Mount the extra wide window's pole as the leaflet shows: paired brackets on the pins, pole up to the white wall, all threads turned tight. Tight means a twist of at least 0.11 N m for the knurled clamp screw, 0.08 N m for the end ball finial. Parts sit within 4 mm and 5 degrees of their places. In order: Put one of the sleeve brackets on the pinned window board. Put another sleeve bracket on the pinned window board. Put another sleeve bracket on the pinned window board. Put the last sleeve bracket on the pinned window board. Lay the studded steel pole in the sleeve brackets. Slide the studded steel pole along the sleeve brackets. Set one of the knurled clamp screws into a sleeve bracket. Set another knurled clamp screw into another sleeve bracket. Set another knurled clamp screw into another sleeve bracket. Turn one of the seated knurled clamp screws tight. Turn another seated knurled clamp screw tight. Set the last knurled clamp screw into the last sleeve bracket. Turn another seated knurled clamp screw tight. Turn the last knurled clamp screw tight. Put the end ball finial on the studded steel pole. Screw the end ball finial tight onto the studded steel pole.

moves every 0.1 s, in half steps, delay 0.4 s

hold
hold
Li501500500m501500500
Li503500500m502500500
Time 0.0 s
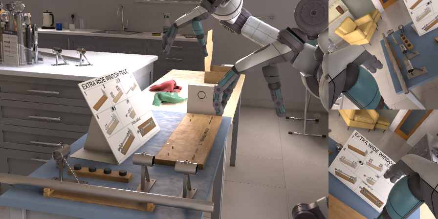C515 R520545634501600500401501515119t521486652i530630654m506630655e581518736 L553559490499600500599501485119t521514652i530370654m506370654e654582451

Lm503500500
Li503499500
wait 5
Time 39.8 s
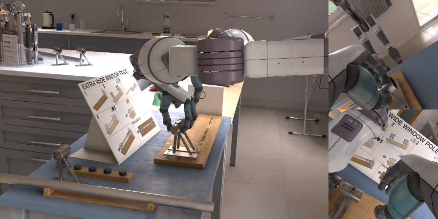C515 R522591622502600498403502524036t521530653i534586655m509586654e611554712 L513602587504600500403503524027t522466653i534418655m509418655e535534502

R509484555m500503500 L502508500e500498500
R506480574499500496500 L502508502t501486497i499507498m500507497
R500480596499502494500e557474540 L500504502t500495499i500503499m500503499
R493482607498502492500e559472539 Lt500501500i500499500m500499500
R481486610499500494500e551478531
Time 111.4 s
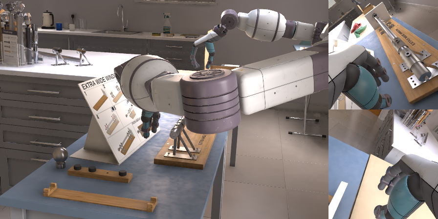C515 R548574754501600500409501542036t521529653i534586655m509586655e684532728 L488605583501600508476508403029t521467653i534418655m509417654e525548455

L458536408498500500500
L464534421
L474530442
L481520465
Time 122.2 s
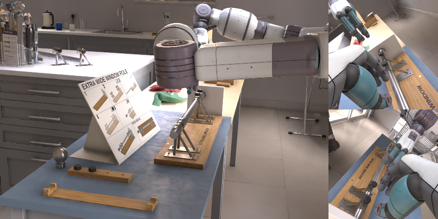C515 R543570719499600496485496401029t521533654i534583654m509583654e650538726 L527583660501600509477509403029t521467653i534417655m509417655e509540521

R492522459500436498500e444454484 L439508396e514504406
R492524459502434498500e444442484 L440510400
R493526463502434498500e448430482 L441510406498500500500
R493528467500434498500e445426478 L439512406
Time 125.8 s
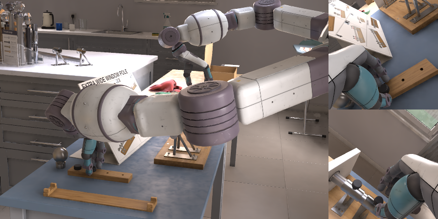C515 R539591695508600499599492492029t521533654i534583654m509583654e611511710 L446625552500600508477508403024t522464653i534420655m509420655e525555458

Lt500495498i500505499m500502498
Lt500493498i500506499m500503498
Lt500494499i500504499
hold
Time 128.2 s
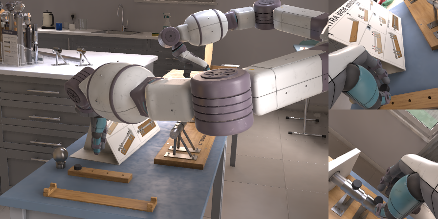C515 R539591695508600499599492492029t521533654i534583654m509583654e611510710 L451609554499600506507507400016t522461653i534425654m509424654e529546447

L548464525500446500500e510504488
L552464526500444500500
L557466532500440500500
L560466535500436500500
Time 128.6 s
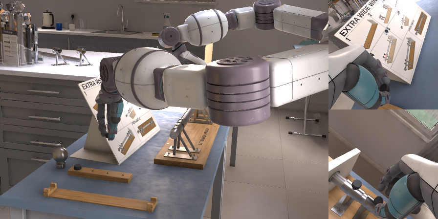C515 R539591695508600499599492492029t521533654i534583654m509583654e611510710 L460598559496600506550508413016t522461653i534425654m509424654e535539438

L564468536500434500500
L564470536500434502500e456506566
L564476536498434500500
L564482536498436498500e443502593
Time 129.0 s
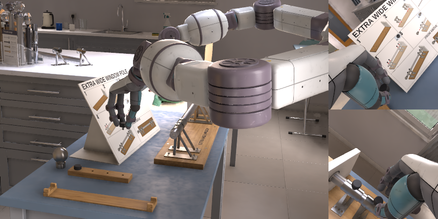C515 R539591695508600499599492492029t521533654i534583654m509583654e611510710 L470591564494600505576508436016t522461653i534425654m509424654e536539437

L564484536498440498500e443500605
L566488536496438499500e443502617
L564494534496440499500e448500620
L553498530496452499500e459488604
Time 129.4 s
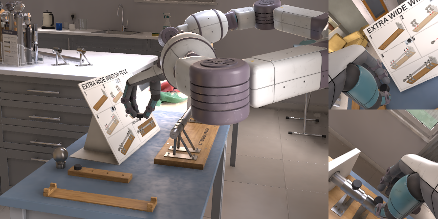C515 R539591695508600499599492492029t521533654i534583654m509583654e611511710 L485585572492600503598508483016t522461653i534425654m509424654e528541448

L539502523495464497500e469450580
L532500518495468497500e473410569
L536502519498464498500e476386574
L548512525498454498500e479382600
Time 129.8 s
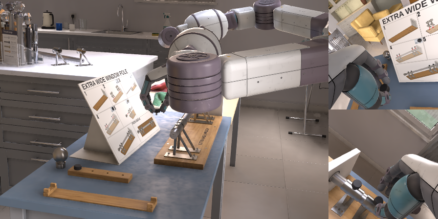C515 R539591695508600499599492492029t521533654i534583654m509583654e611510710 L497583579491600501597508524016t522461653i534425654m509424654e517541469

L552518528498448498500e485394613
L543524524495454497500e493430601
L532526518497466496500e498464572
L518526509499478496500e499486545
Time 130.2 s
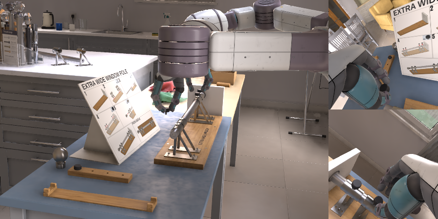C515 R539591694508600499599492492029t521533654i534583654m509583654e611510710 L505583583492600498588508547016t522461653i534425654m509424654e511526484

L509522502e498494523
Le500496508
L500498502500500500500
hold
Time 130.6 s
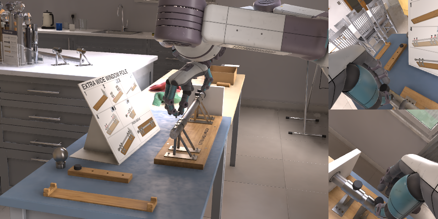C515 R539591695508600499599492492029t521533654i534583654m509583654e611509710 L513588587494600495570508571016t522461653i534425654m509424654e509511502

hold
L500504500e503488506
Re498498498 L500506500e504478509
L500506502498500500500e502476512
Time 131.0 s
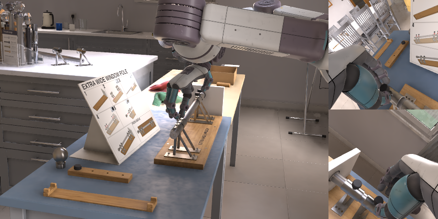C515 R539591695508600499599492492029t521533654i534583654m509583654e611511710 L514590587494600495568507573016t522461653i534425654m509424654e509510505

L504518497e500492510
L498506502e502476510
L500508500e504474509
L500508500e502482510
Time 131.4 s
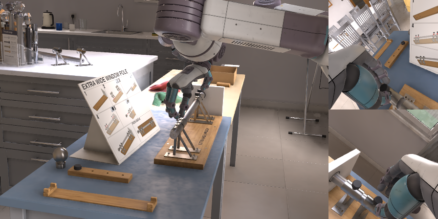C515 R539590694507600499599492492029t521533654i534583654m509583654e611509710 L514591588494600495568508572016t522461653i534425654m509424654e509507506

L500504500t501495499i499503499e504482507
Lt501497499m500502499e504486507
hold
hold
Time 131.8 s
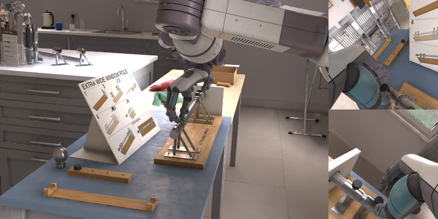C515 R539591695508600499599492492029t521533654i534583654m509583654e611511710 L514593588494600494568508572016t522461653i534425654m509424654e510504509

L500498500t500496499
Lt501495499
R502502500 Lt501493499i499504499m499503499
R500512500 L500500500502500498500t501490498i499506498m499505498e502494498
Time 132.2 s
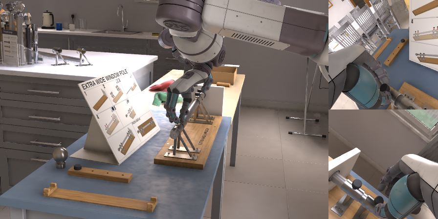C515 R539591695508600499599492492029t521533654i534583654m509583654e611511710 L514594588494600494568508572016t522461653i534425654m509424654e510501510

R500520500 L498502500504500497500t501488497i499507498m499506498e504484497
R500526500 Lt500492498i499506498m500504498e504478501
R500524500t500503500i500499500m500498500 L500502500m500503499e505476505
Rt500506500i500496500m500495500 Le504488507
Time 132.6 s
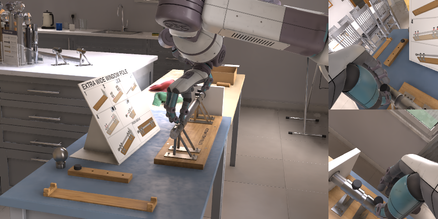C515 R539591695508600499599492492029t521533654i534583654m509583654e611511710 L514594588494600494568508572016t523461653i534425654m509424654e510501510

R502508502498500500500 Lt501490498
Rt500506500i500496500m500495500 Lt501489497i499506498m500504498
Rt500505499i500496500m500495500 Lt501491498m500504499
Rt500500499i500496500m500495500 Lt501489497m500504498
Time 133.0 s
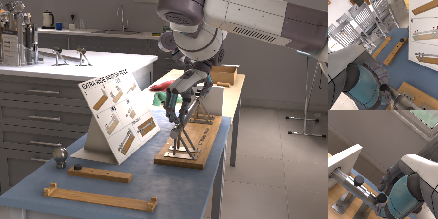C515 R539596694508600499599492492027t521535654i534582654m509582654e610512710 L514594588495600496569506573015t522460653i533425654m509425654e511497510

R500500500500506500500i500496500m501500500 L500502500500506500500t501488496i499507498m500505498
R500500500500532500500i500495500m500501500 L500502500500532500500
R498500502500560500500t500502500i500501500m500498499e512512510 L500502498500560500500t501488497e506482456
R500502502500586500500t501507498i499499499m499494498 L501502496500586500500e512472428
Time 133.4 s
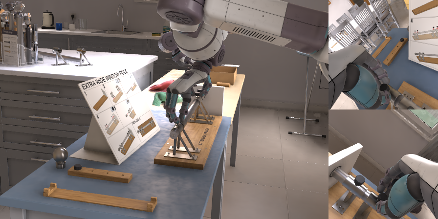C515 R539596695507600498599493492017t521539654i534577654m509576655e610513710 L514594588495600496569506573015t522460653i534425654m509425654e511497510

R500500502500600500500t501512497i499496498m500492497e548512527 L501500496500602500500
R503500504500608500500t501514496i499493498 L501500496502612500500
R503498504498610502500m500494498e592508541 L499502496502612500500e530498353
R504500501498610502500e604502543 L499502494502608500500
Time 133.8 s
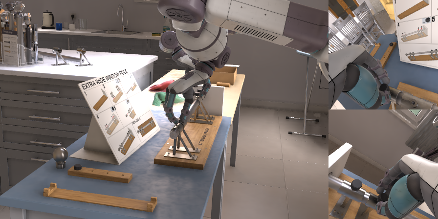C515 R539596695507600497593492464017t521538653i534575655m509577655e612515711 L514594588494600497586506551014t522460653i534425654m509425654e512495506

R502500502498610502500 L501500496502604500500
R502500502498608502500i499495498e625498537 L500502498504596499500e540546370
R504500501498606502500 L499502496504588499500
R502500500498602502500e620490521 L497502496504578497500e530530425
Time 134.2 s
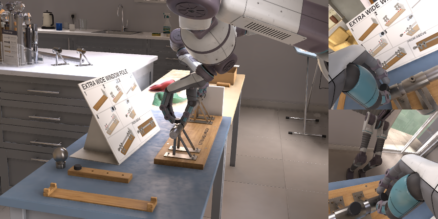C515 R539596695504600494542493410014t521540653i534574654m509575654e624517718 L514594587494600501597506476014t522460653i534425654m509425654e516492483

R502500502499596504500 L498502498502570498500
R502500502499586504500e593482508 L498502500502562498500e513494481
R502500502501576504500 L500502500502556500500e507486495
R502500498500568502500e557486501 L498502500504544499500e504492497
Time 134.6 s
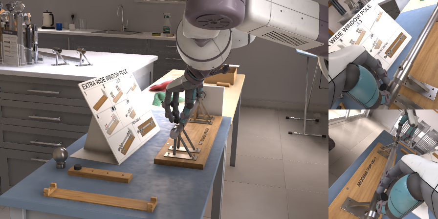C515 R540596695500600494468494405014t521540653i534574654m509575654e647516725 L514594587495600504562507422014t522460653i534425654m509425654e524496459

R501500496500560502500e547504501 L498502500502532498500e499506496
R502500498500552502500e539512501 L498502500500528498500e496530491
R500500500500544502500 L498502502500528500500e494542491
R500500500500540502500e518502500 L500502502502532500500e495560483
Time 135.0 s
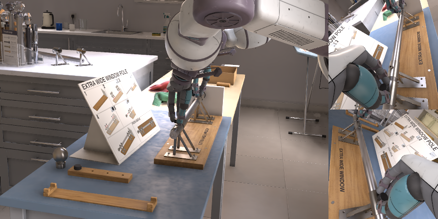C515 R540596695496600495421494439014t521540653i534574654m509575654e665512727 L514594587497600506524507403014t522459653i534425654m509425654e527495454

R500500498500540502500e515510501 L498502500500538498500
R500500498500542500500t502511497i499496499 L498502498500548498500e488558500
R500500500500542500500t503513497i499495499m499493497 L498502502500556500500
R500500500502544500500 L498502502500568500500
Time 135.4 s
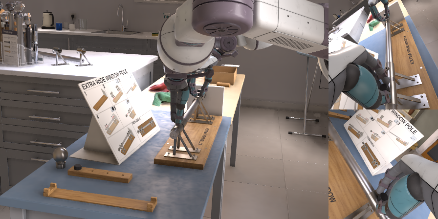C515 R540596694495600497405494468014t521540653i534574654m509575655e673513728 L513594587499600507507507400014t522460653i534425654m509425654e527499453

R500500500502550500500 L498502502500580498500e468538553
R498502500500560500500t501512497 L498502502500594498500
R498500500500568502500 L499502504500604498500e455524601
R500500498502576500500e439496500 L499504504498608500500t500488497
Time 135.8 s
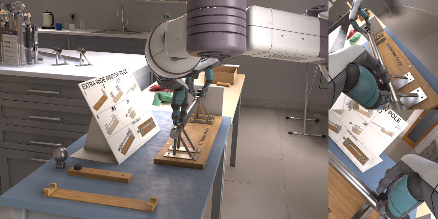C515 R540596694494600499400494500014t522540653i534575654m509575655e675514728 L513594587501600507469507405014t522460653i534425654m509425654e525511453

R498500498502584500500 L501502504496610501500e459508624
R498500498502596500500 L501502504496612501500e466498629
R498500498502604500500 L501502504496614501500e474488627
R497502496502608498500e360488472 L501502504496612501500e481476624
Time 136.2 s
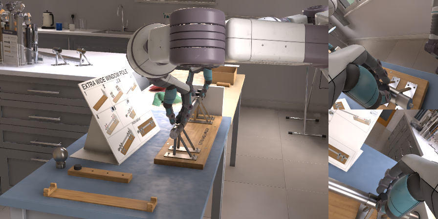C515 R540596694494600502410494542014t522540653i534575654m509575654e671515728 L513594587505600506417508445014t522460653i534425654m509425654e517518467

R497502496501610496500e360488464 L503502504496612503500e489476608
R498500498501610496500e368494461 L503502504496612503500e495476599
R498500498501608496500e384494458 L503502504496612503500t500488496m500504499e502450585
R498500498501596496500e399474455 L504502501496598503500e505448568
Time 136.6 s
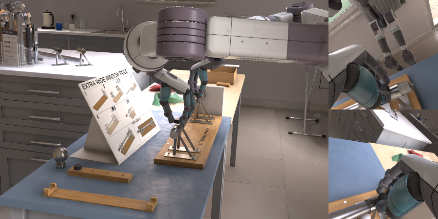C515 R540596694496600504449494586014t521540653i534574654m509575654e652513726 L513594587507600502401507511014t522460653i534426654m509425654e510518490

R500500498501580496500e421464459 L504500501497580505500e507452547
R500500498501550496500 L502502500496550503500e506468529
hold
Rt501510497i499496499m500494498
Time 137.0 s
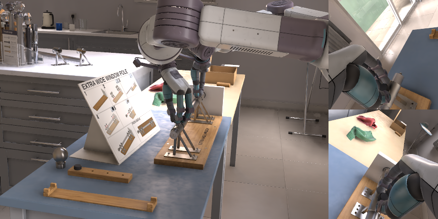C515 R539596694501600506531494595014t521540653i534574654m509575654e627511719 L513594588505600497445506583014t522460653i534425654m509425654e509512509

Rt501508498i499497499m500495499 L500500500500500502500
Rt500507498m500496499 Lt500490497i498506498m500503499
Rt500503499i500499499m500498499 Lt500496499i499502499m500501499
R500500502t500499500i500499500m500500499 Lt500501500i500499500m500499500
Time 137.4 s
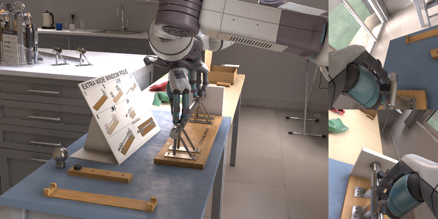C515 R539596694504600505557493582014t521540653i534574654m509575654e617507713 L513594588503600494471507596014t522460653i534426654m509426654e510505516

Ri500501500
R502500500500498500500m500501500 L500502500500498502500t500501500i500499500m500499500
R502500500500476500500t500499500i500502500m500501500 L500502498500474502500t500501500i500499500m500499500
R502500500500446500500t500498500i500503500m500503500e535478513 L500502498500444500500t500503500i500497500m500497500e497514484
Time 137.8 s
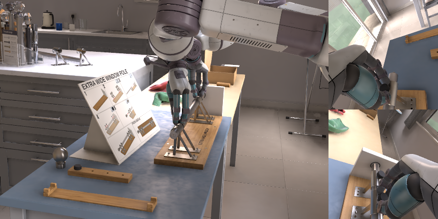C515 R539596694505600505557493582015t521540653i534575654m509575655e617507713 L513594588503600494471506596015t522461653i534425654m509425654e510505516

R502500500500418500500t500495500i500506500m500506500 L498500498500416500500t500504500i500496500m500495500
R504500499498400500500t500495500i500505500e586478532 L498498498500400500500m500497500e497518445
R506500501498392500500t500497500m500503500 L497498496500390500500t500501500m500497500e500512429
R504498499498390502500t500499500 L497500496500388500500i500499500e505510409
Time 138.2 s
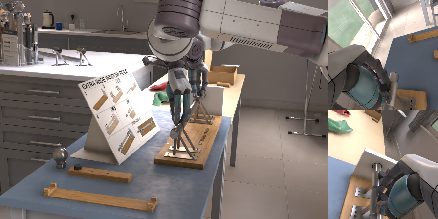C515 R539596694505600506552493585018t522538653i534576655m509576655e618507713 L513594588502600495465506594018t522462653i534423654m509424654e509506515

R504500499498390502500t500501500 L497500494502388498500t499500500i500499500e509508398
R504500499498392502500 L499502494502388498500
R504498501498398502500e638546528 L499500496502388500500e524506375
R502498502498404502500 L499498496502388500500e532494373
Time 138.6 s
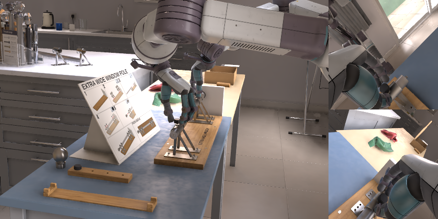C515 R540596695501600506480494598028t521533653i534582655m509582655e633502719 L513594588505600497410506544026t522466653i534420654m509420654e509509506

R503500504496414503500e596546512 L499496496504388499500
R502500502496424503500 L501498496504390501500
R503504504496434503500 L503500495504398501500e546494393
R498498502498440502500 L504498497504410501500
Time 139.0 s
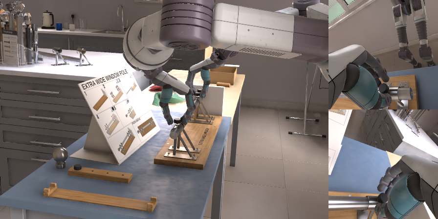C515 R540596694497600504420495559027t521534653i534582655m509582655e658507726 L513595587506600501406506467027t521466653i534419654m509419654e512510484

R498500502498450502500e518512500 L502500498504424499500e533486439
R498500502496456503500 L502500502502436502500
R499502504496460501500 L502500502502448502500e519464480
R498498502498462500500 L502496502502456502500e514474487
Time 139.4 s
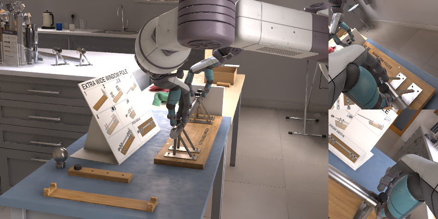C515 R540597694495600501401495512027t521534653i534582655m509582655e672512728 L513595587503600505454506412027t521466653i534419654m509419654e520507462

R500500500500460500500 L504500499502464500500e509496486
R498500498500458500500 L502500500502472502500e506512487
R498500500500456500500 L500500500500474502500e503524485
R498500502498450500500 L500500500500472500500e503532483
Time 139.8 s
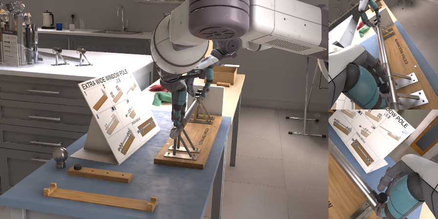C515 R540596695494600498402494480027t521534653i534582655m509582655e675514728 L513595587500600507495507400027t521466653i534419654m509419654e526501454

R500504502498442498500 L502502500500466500500
R498502502500432498500 L502500500500458500500
R496500501500422500500 L502498502500446500500
R496500501500410500500 L500500502500436500500
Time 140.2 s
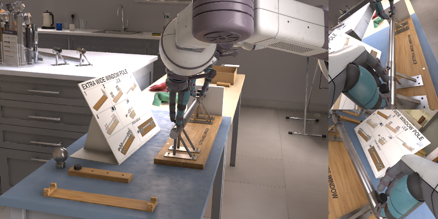C515 R540596694494600497411493456027t521534653i534582655m509582655e672515728 L513594587499600508514508401027t521466653i534419654m509419654e527502451

R496502501500400498500e385512486 L500500502500426502500
R496502501500394498500 L500500502498418502500
R496500499502390498500e370502470 L501500504498410502500e453504585
R496502501502390498500 L503502504498402500500e447496616
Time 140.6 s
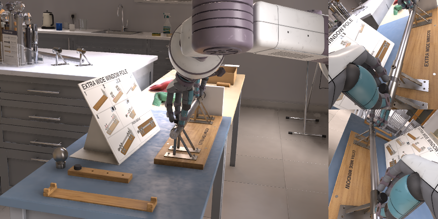C515 R540596695496600494447492416027t521534653i534582655m509582655e663520728 L514595587497600506548507412027t521466653i534419654m509419654e527508450

R496500501503390495500e377484457 L503502504498398500500
R498500500503392495500e387478455 L503502504498396500500e454492650
R498500498506392497500 L501502504496392501500e461494652
R498498498506392499500t500501500 L503500504494390501500e474470656
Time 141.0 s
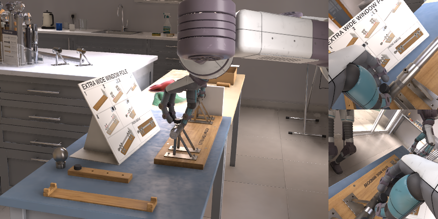C515 R539596695500600492519492402027t521534653i534582655m509582655e640523724 L514595587494600504589507454027t521466653i534419654m509419654e521513459

R498500498506400499500t500504500i499496500m500496500 L503500504494400499500t500497500i500503500m500503500e490438645
R500498498506414497500t500505500i499495500m500495500e458462474 L501498504494414499500t500496500i500504500m500504500e501420620
R504504499506442497500t500505500m500495500 L502502500494440499500i500504500e506444580
R498490502504472499500t500502500i500495500m500495500 L500494500496472501500t500496500i500504500m500504500
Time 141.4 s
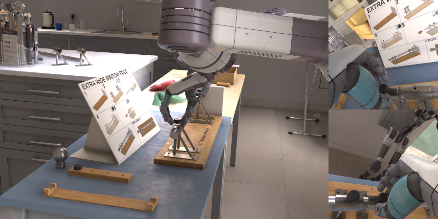C515 R539596695505600493581492443027t521534653i534582655m509582655e619520716 L513595587494600501596506528027t521466653i534419654m509419654e512512486

Rt500499500i500495500m500495500 Li500504500m500499500
Rt500501500i500499500m500499500 Lt500499500i500504500m500499500
Rt500508498i500499499m500499499 Li499500500m500501500
Rt501514496i499497498m500497497 Lt500494498i499502499m500504499
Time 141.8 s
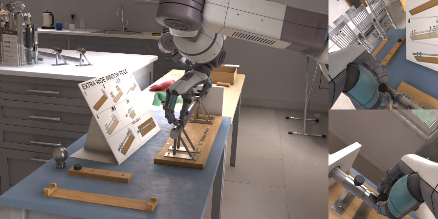C515 R539596695507600497599492488019t522538653i533578655m509577655e611514710 L514595588495600497571506570020t521462653i534422654m509422654e510501508

Rt501515495i499495498m500495497 Lt501488497i499504498m500507498
R500500500t501514496 L500500500t501486496i499506498m500506498
Ri499494499m500494498 Lt501489497
R500498500500518500500i499494498 L500500500500518500500t501492498i499504499m500503499
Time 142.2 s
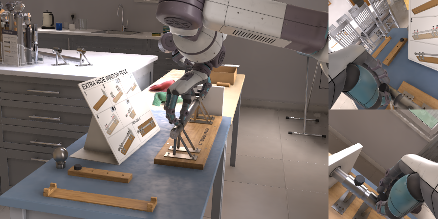C515 R539596695508600498599492492016t521539653i534576655m509575655e610513710 L514595587495600496569507572018t521462653i534424655m509422654e511500510

R500500502500546500500 L500500498500544500500
R502500502500574502500e526514517 L502500498502574500500e508476439
R502500502500596502500 L502500498502596500500t501491498
R503500504500608500500e559512533 L501500496502608500500t501490497i499505498m499504498e520480384
R503500504498610500500 L501500496500610500500t501488496i499506498m499505498e527486366
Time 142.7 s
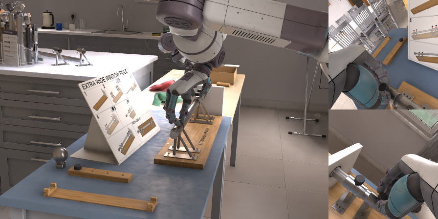C515 R539596695508600498599492488014t521541653i533576655m509576654e610514710 L514595588495600495572507569015t521460653i534425654m509424654e511500509

R502500502498610500500 L501500496502608500500e535496359
R504500501498612502500 L499500496502606500500t500488497
R504500501498612502500e626500540 L499500496504598499500e544526359
R504500501498608502500 L499500496504590499500e542530382
